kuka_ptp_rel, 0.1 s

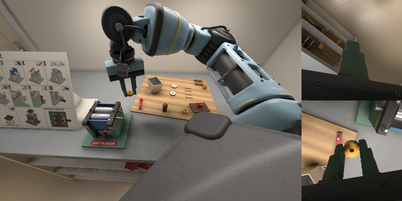R joints 135 43 -84 108 -75 102 -94, 469 -196 142, 0 0 -100, 32 95 0, 24. L joints 166 69 -98 113 120 -115 34, 374 362 248, 0 0 -100, 26 97 0, 0. Torso joints 361. Base. Head -42 44. Camera 191 -55 386, 54 -48 -69, -67 -75 0

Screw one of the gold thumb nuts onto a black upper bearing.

R: PTP_REL {A1 0.62, A2 -4.17, A3 0.09, A4 -4.42, A5 0.21, A6 0.64, A7 -10.90}
R: GRIP(0.0)
L: PTP_REL {A1 0.19, A2 -0.11, A3 0.12, A4 -0.19, A5 0.13, A6 -0.19, A7 0.02}
L: GRIP(0.2)
SET_torso({t1 -1.6})
